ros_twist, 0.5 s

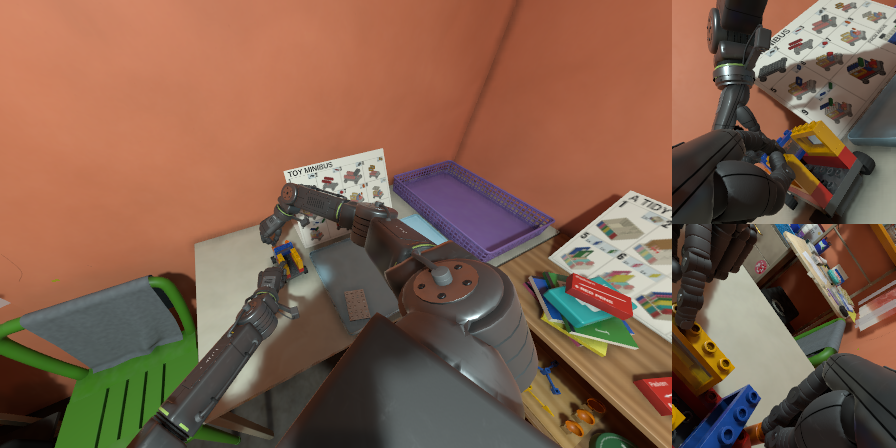R 608 -320 841, 17 -2 -99, 28 96 3, 0, tips 12 35 105, 20 41 105, 5 42 105, -8 34 53, -18 33 47. L 483 -246 821, 33 -35 -88, -61 64 -48, 0, tips 28 -66 79, 24 -93 101, 4 -34 54, -8 -32 49, -18 -31 46. Base. Head -50 44. Camera 107 -65 1426, 47 -55 -69, -76 -65 0

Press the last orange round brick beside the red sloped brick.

right_twist: {linear: {x: 0.001, y: -0.001, z: 0.001}, angular: {x: 0.00, y: 0.00, z: -0.02}}
right_gripper: {position: 0.000}
right_thumb: {thumb_x: 0.000, thumb_y: 0.000, thumb_z: 0.000}
right_index: {index_x: 0.000, index_y: 0.000, index_z: 0.000}
right_middle: {middle_x: 0.000, middle_y: 0.000, middle_z: 0.000}
right_ring: {ring_x: 0.000, ring_y: 0.002, ring_z: -0.001}
right_little: {little_x: -0.001, little_y: 0.000, little_z: 0.002}
left_twist: {linear: {x: 0.000, y: 0.000, z: 0.000}, angular: {x: 0.00, y: 0.00, z: 0.00}}
left_gripper: {position: 0.000}
left_thumb: {thumb_x: 0.000, thumb_y: 0.000, thumb_z: 0.000}
left_index: {index_x: -0.002, index_y: 0.001, index_z: 0.002}
left_middle: {middle_x: 0.000, middle_y: 0.000, middle_z: 0.000}
left_ring: {ring_x: 0.000, ring_y: 0.000, ring_z: 0.000}
left_little: {little_x: 0.000, little_y: 0.000, little_z: 0.000}
cmd_vel: {linear: {x: 0.000, y: 0.000}, angular: {z: 0.000}}
head: {pan: 0.00, tilt: 0.00}
